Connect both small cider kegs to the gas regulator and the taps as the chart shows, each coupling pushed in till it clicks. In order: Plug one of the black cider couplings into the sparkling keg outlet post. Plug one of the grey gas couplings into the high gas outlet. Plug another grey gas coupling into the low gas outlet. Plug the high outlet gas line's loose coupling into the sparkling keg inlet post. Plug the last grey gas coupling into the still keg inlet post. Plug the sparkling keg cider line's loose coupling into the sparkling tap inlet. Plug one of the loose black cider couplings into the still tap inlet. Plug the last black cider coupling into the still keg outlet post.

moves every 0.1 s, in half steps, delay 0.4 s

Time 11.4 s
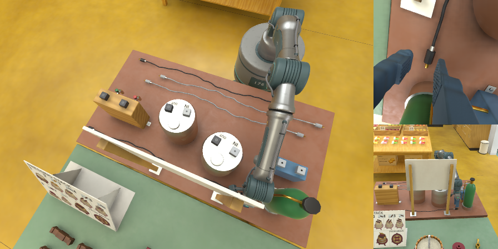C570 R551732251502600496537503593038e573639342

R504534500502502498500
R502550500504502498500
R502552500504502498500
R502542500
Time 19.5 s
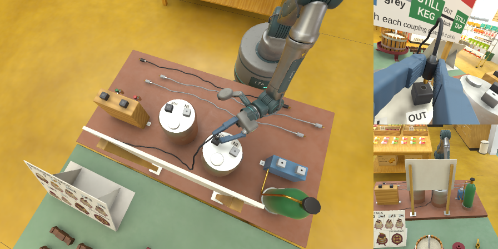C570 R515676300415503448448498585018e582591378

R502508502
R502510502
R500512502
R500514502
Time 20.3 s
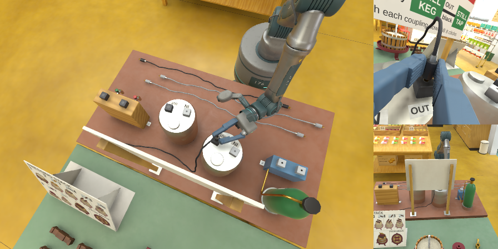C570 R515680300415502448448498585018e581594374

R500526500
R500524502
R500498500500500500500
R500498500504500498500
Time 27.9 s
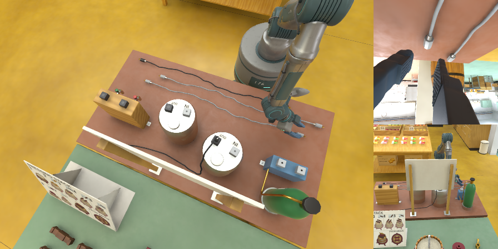C570 R624729325573567487536479591038e584597369

R506514498500502500491
R512528492
R518542491500502500500
R516544491498502500500
R512536495
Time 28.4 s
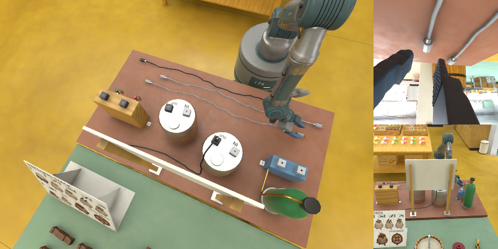C570 R625731325573567485537480591038e584599367

R506520498498500500496
R502508500500500500500
R498502498
hold
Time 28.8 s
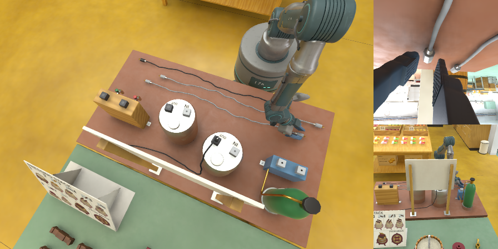C570 R628740323573567484538480590029e585605360

hold
R500500500500502500476
hold
hold
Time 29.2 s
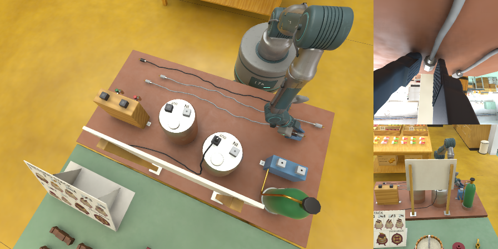C570 R629743322573567484538480590024e585608358

hold
hold
hold
R498480500
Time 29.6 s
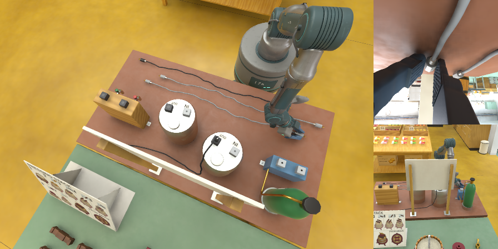C570 R629743322573567483539480590018e585608357

R496460498498500502500
R490440488492498506500
R483434481486496511500
R479442477481496519500
R477456477477494525500
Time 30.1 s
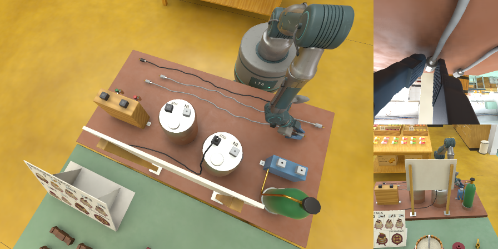C570 R629741322573567483539480590018e585607358

R479464477475494527500
R479468477477492529500
R479470477479490531500
R477472477481490531500
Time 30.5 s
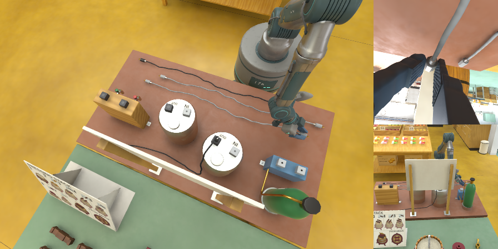C570 R625729318566572477538495592018e588596369

R477472479483488531500
R477472479485488533500
R475472477487486533500
R475474477489484532500
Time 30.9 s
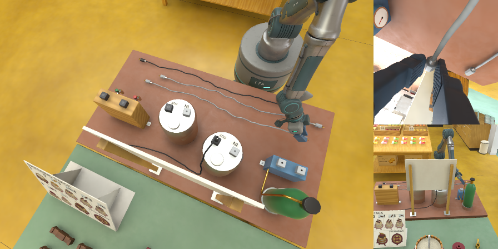C570 R621722312552579468530518594018e592589378

R475472477489484532500
R477470479491482532500
R477468479491480532500
R475470479493480530500
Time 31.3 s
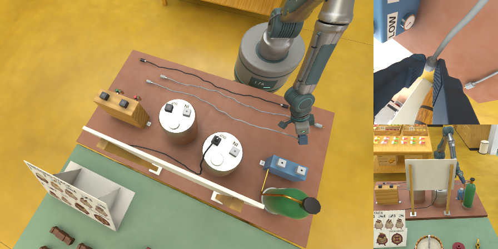C570 R616717307536586464515533593018e595585385

R475466479493480530500
R475466481493478530500
R475464481493478530500
R475464481493478530500
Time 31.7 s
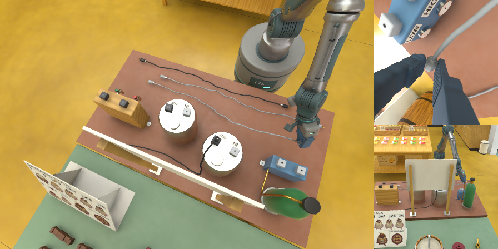C570 R611711302521590462493540591018e598582390

R475464479491478530500
R475466481491478530500
R473466481491480530500
R471466481491480530500
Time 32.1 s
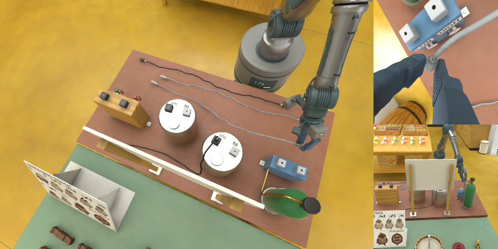C570 R605704297508591460470541586018e599581393

R469468479491482532500
R469472477493484534500
R467478475493486534500
R465484473496486536500
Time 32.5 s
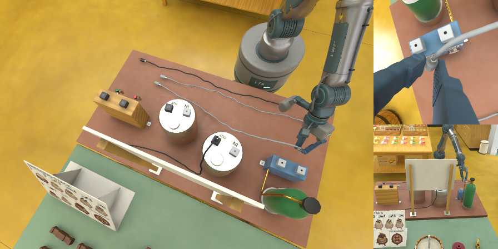C570 R600697292495589454448537577018e600580395

R463490474498488536500
R461496474500488538500
R461504472502490538500
R463512472502492536500
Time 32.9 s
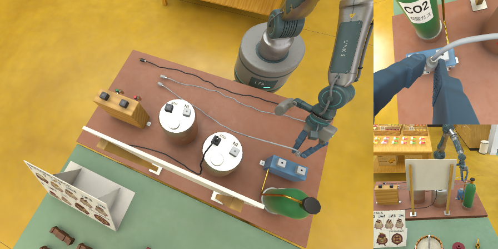C570 R593693287480583448431526568018e601580395

R471522479503494528500
R479526487503496518500
R488516495
hold
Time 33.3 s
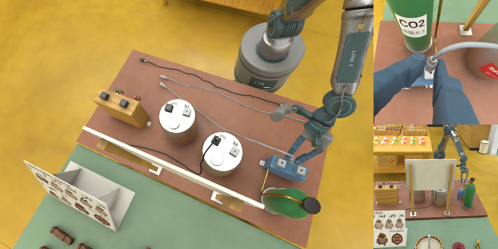C570 R586693280463576446422506562018e603583389

R500498504
hold
R500498502500500502500
R498498502
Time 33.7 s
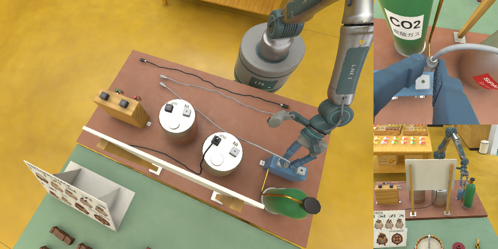C570 R582697277456572446420497560018e604587382

hold
R502500508
R513506517
R521512525
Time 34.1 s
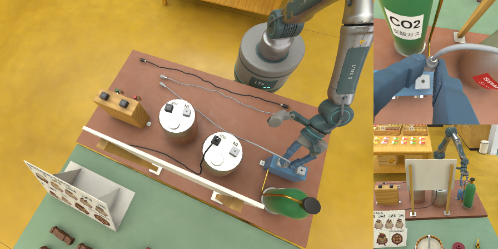C570 R582698277456572446420496560018e604587382

R517518521
R509522516
R502520508
R500514504
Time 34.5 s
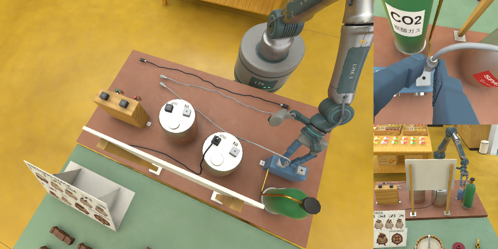C570 R584699279456572446420496560018e604586382

R500512502
R498514502
R498516502
R498514502498500502500
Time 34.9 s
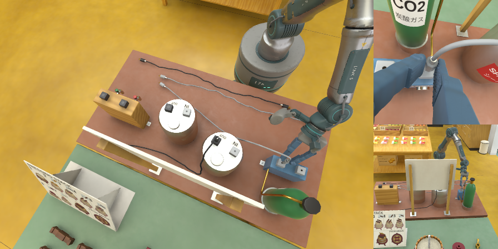C570 R586703282456572446420496560018e606587381

R500514504
R498516502
R498516502
R498520502
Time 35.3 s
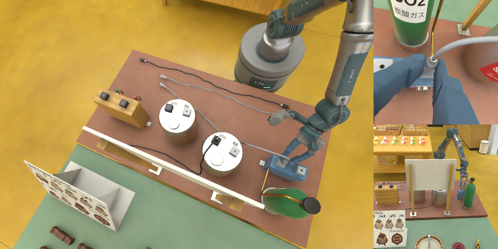C570 R586706281456571446420496560018e606588379

R498526502
R498528502504500498500
R500526504
R500528504
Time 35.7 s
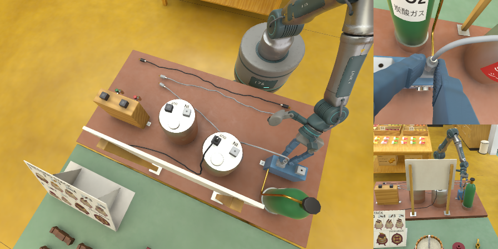C570 R586707281455570444420496560018e606589378

hold
hold
R500516504
R500504504506500498520
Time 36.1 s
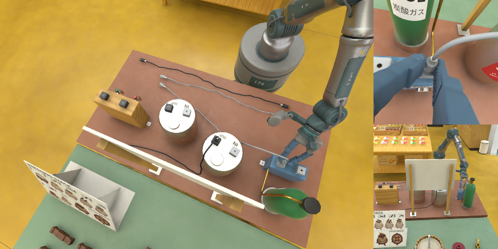C570 R586709281455569444420497560018e606590376

R500502504
hold
hold
R500496504
R500492510
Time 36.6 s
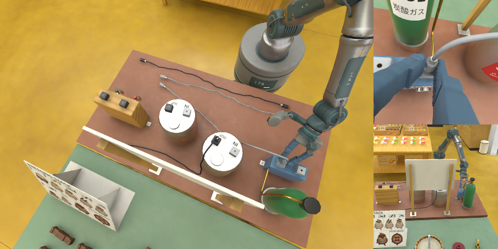C570 R586709281455570445420496560018e606590377

R503484516
R513472523
R525458531
R542442542
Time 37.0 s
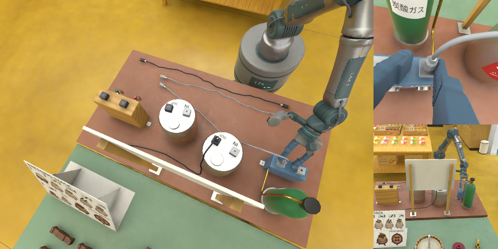C570 R586709281455571446420496560038e606590377

R554434548500500498500
R556442542495502486500
R551458532493506472500
R547472526492508464500
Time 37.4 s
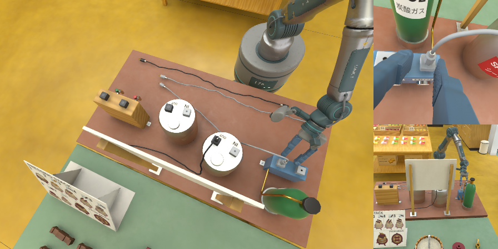C570 R588704286455571446420496560038e607586383

R547478522494508462500
R547484522496508462500
R547492520498510462500
R545500520500512462500
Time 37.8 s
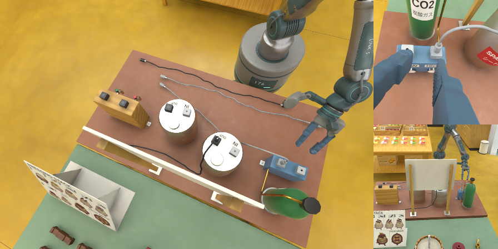C570 R600692295461573444421506562038e608579398

R545504520504512464500
R543510522506514464500
R541516522506514464500
R537520522509516466500
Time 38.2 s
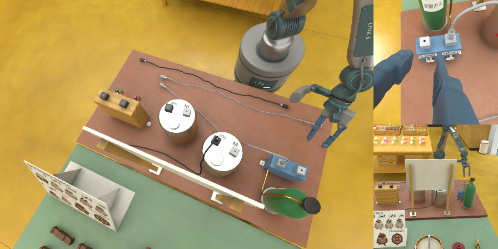C570 R610689299478580444430527566038e606577406

R535524523511518468500
R535526525513518467500
R535528525515518469500
R533530527515520471500
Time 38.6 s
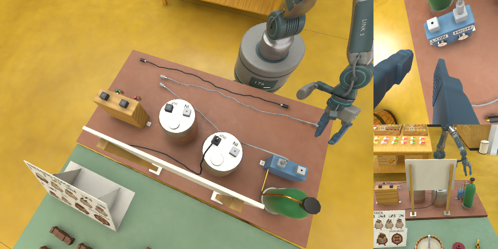C570 R619692304494586449447541574038e605576408

R533530527515520471500
R531530527515522471500
R531532527515522471500
R529534527513522471500
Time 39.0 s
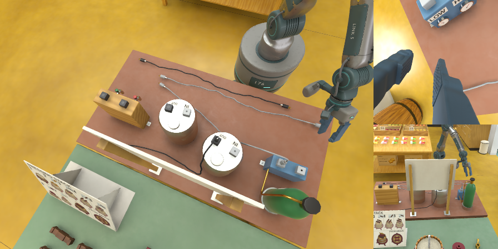C570 R627697309508590457467543584038e605577406

R529532527513522471500
R527532529515522471500
R527532531515520469500
R525532529515518469500
